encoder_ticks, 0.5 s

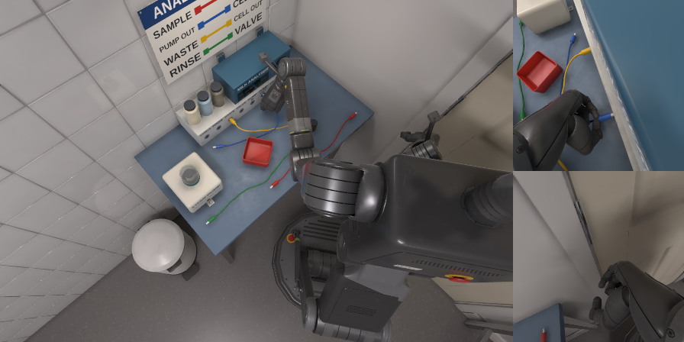R joints 13 12 -56 130 -34 -115 132, 360 -84 131, 64 30 -70, 25 -95 -18, 9, tips 17 30 106, 18 64 107, 6 44 74, -10 40 66, -22 39 60. L joints 28 3 17 84 -22 -108 134, 478 395 29, 51 0 -86, 77 -45 46, 0, tips 15 -44 106, 18 -58 108, 6 -45 63, -10 -43 56, -22 -41 51. Torso joints 370. Base. Camera -196 338 958, 37 6 -93, 18 -98 1
2192,2190,1416,3527,1664,739,3549,9,17,30,106,18,64,107,6,44,74,-10,40,66,-22,39,60,2362,2084,2240,3003,1797,818,3571,0,15,-44,106,18,-58,108,6,-45,63,-10,-43,56,-22,-41,51,370,0,0,2048

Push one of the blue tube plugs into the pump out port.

2194,2187,1415,3524,1663,738,3549,9,17,30,106,18,64,107,6,44,75,-10,40,65,-21,39,60,2373,2093,2234,2985,1775,836,3587,0,23,-71,78,27,-23,79,6,-45,64,-10,-42,56,-22,-41,51,370,0,0,2048
